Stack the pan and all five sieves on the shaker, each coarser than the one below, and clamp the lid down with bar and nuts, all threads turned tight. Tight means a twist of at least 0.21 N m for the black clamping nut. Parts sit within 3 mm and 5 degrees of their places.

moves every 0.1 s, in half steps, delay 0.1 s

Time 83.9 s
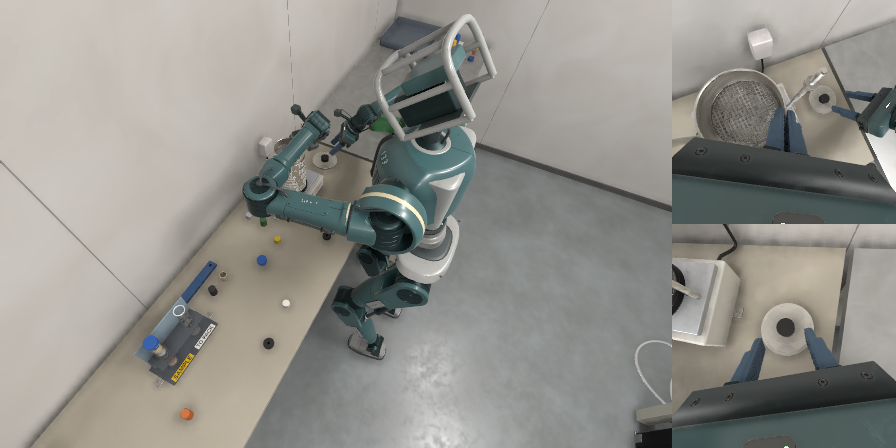C555 R505755532443582505508500600056e600677551 L477713487472582550587500550004e461672392

hold
hold
hold
L500500500
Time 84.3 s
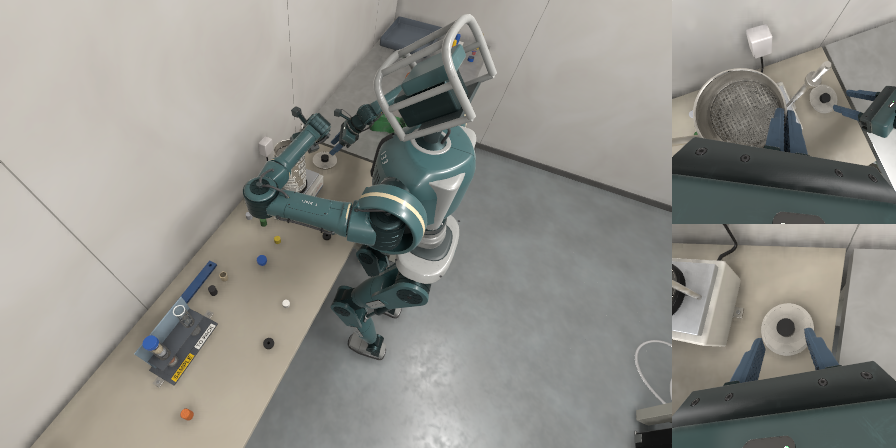C555 R505755532443582505508500600056e600677551 L477715487471582550587500550004e461673392

hold
hold
hold
L500500500500500500519
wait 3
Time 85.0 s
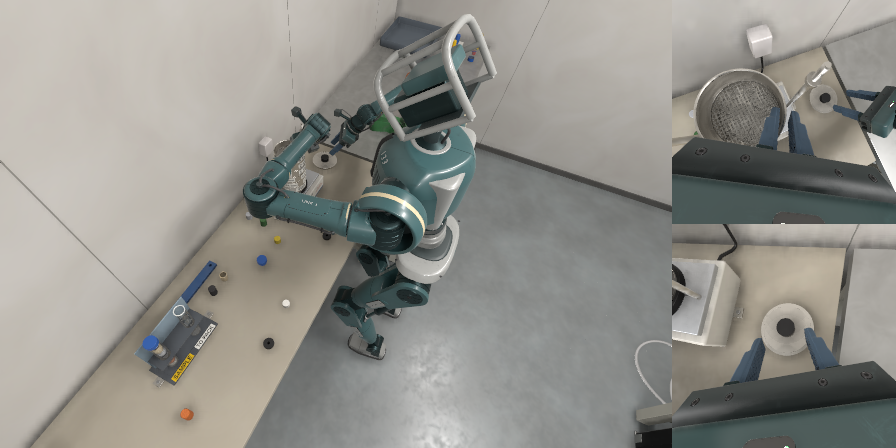C555 R505755532443582505508500600056e600677551 L477715487472582549587500550014e461673392

R500502500
R492516502 L506484490
R483534502 L512464476500498500528
R473550501 L511452460500492500500
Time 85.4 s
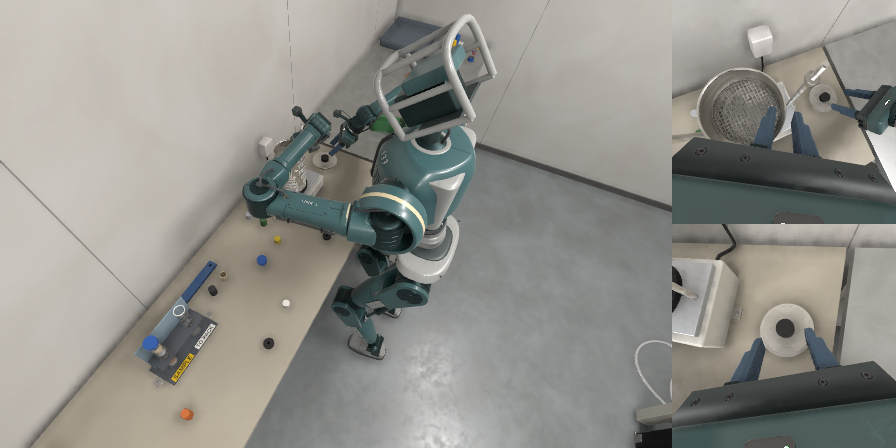C555 R504757533443582505508500600056e599677552 L478713486471582550587500550023e461673392

R468558504 L503454451500486500500
R471552504 L492466443497476499500
R476536502500502500460 L482480441497468499500
R487520500500502500460 L476492442497464499500
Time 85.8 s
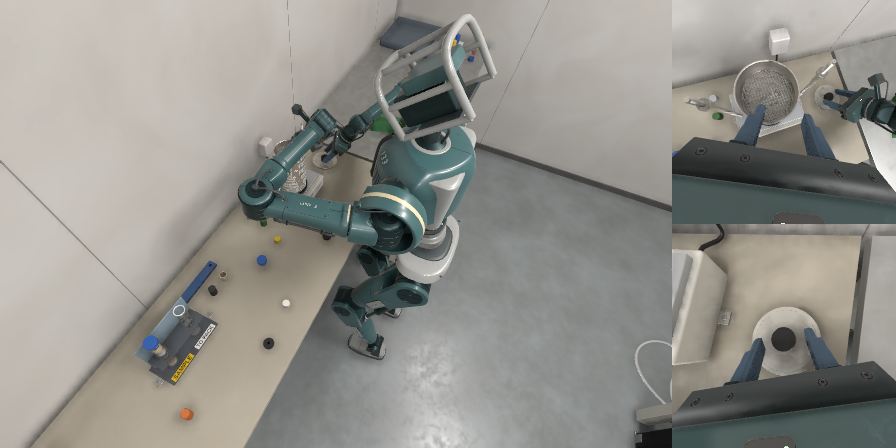C555 R498768533443582505508500600056e589682552 L478705475465582545579500561051e460668386

R496506500500500500460 L473498444497462499500
R500500500500500500460 L472500447496462497500
R500500500501500502463 L472500447496462497500e498490479
R500500500 L472500447497462499500e498492479
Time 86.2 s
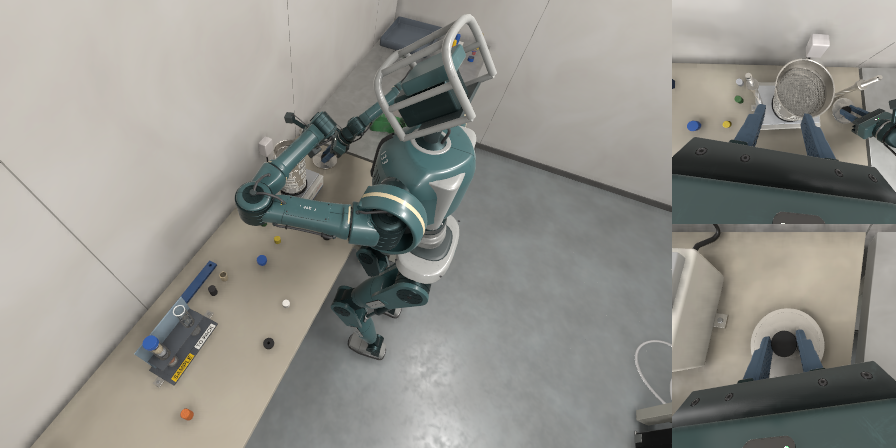C555 R497770533443582505509500600033e587684552 L472704463456584532559500581051e459666381

L473502444497462499500e498492476
Re496498500 L471504445497464499500
L469506446497464499500e499490473
R500484500 L466512445496462497500e501480472
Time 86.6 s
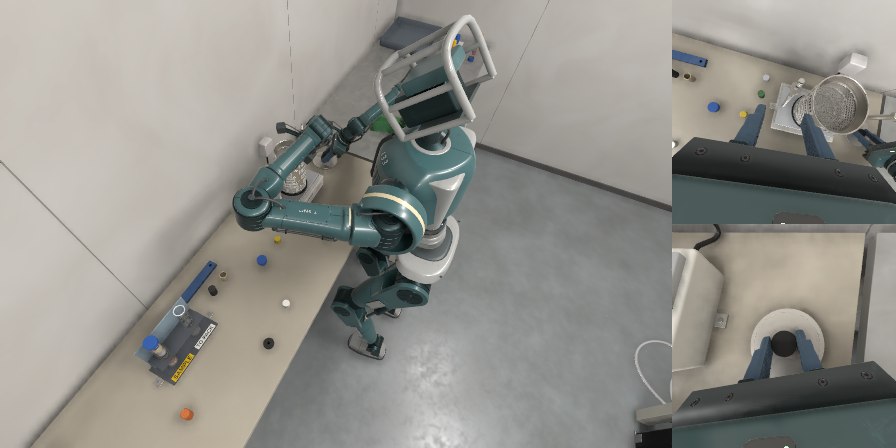C555 R497770533443582505509500600033e587684552 L466704451449584518535501594051e459664376

R500466500 L465516444496462497500e503478471
R498446501 L463516443497462499500e503472464
R500438500 L460520442497464499500e504488469
R501444502 L455524442497464499500e502506470
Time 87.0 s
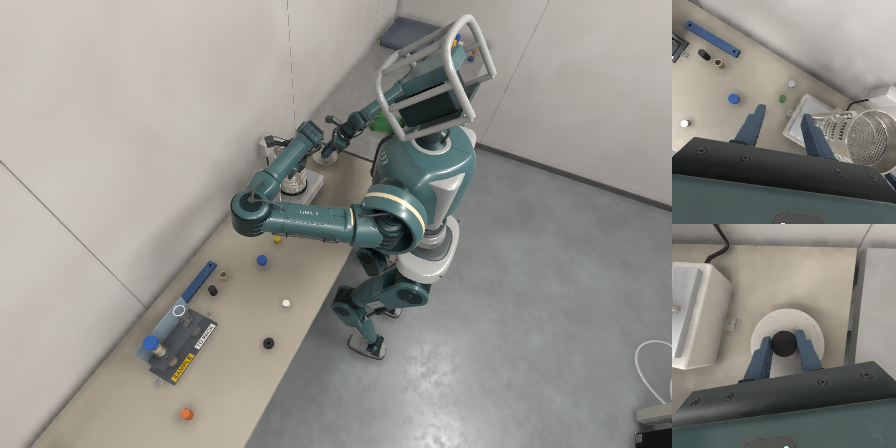C555 R497763533443582505509500600033e589681553 L459707441448585504511502599051e459660370

R498458501 L454530443497462499500
R498478501 L451534442497462499500
R500492500 L448536441497464499500
L446540441496464497500
